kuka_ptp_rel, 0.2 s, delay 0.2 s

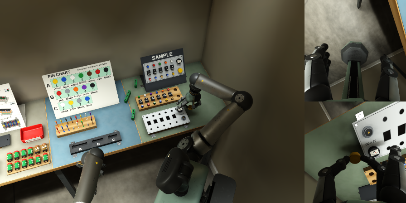R joints 44 140 -58 118 -68 29 62, 173 -621 933, 4 1 -100, 93 37 4, 25, tips 0 -22 144, 23 89 140, 0 20 146, -23 80 145. L joints 127 12 -112 102 -70 33 -92, 484 22 946, 0 0 -100, 0 -100 0, 126, tips 0 76 145, 23 -74 147, 0 -74 147, -23 -74 147. Torso joints 593. Base. Camera 4 425 2385, 23 -55 -80, -92 -38 0

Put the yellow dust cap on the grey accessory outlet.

R: PTP_REL {A1 -0.12, A2 0.47, A3 1.34, A4 2.97, A5 0.51, A6 0.11, A7 -4.63}
R: GRIP(10.1)
